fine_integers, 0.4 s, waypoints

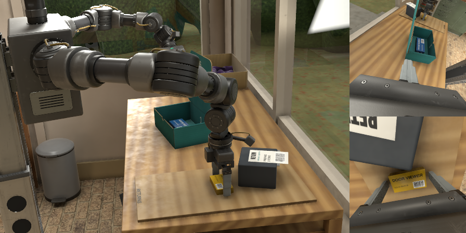R 478 -426 25, 0 0 -100, -16 -99 0, 107. L 596 244 183, 1 -82 -57, -100 -1 0, 0. Base. Camera 5 -1458 697, 29 88 -37, 94 -33 -6
47810,-42592,2540,31279,-2491,-62,10657,59616,24385,18255,16488,-16398,8598,0,0,0,0

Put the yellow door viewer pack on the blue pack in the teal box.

47823,-42602,2524,31363,-2497,-30,8157,59613,24396,18257,16482,-16399,8607,12,-14,0,4
